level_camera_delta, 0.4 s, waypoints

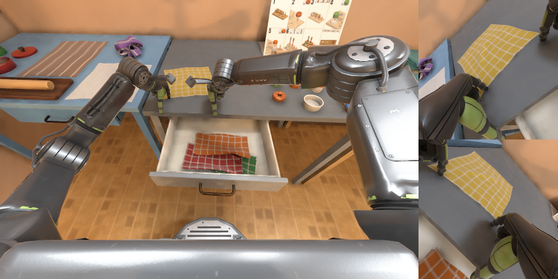R 15 454 505, 1 100 -6, -16 6 98, 72, tips 15 -12 123, 15 107 123, 6 43 74, -10 41 66, -21 39 59. L -191 452 518, 1 100 -4, -13 -4 -99, 66, tips 15 12 123, 16 -94 126, 6 -43 74, -10 -41 66, -21 -39 59. Base. Head 0 54. Camera 1308, 0 81 58, 100 0 0

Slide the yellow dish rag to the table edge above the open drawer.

R500501501500500500499t500500500i501497500m500500499r500500500l500500499 L499500501500500500505t500500500i499489497m500500499r500500500l500500500 B500500500 E501500
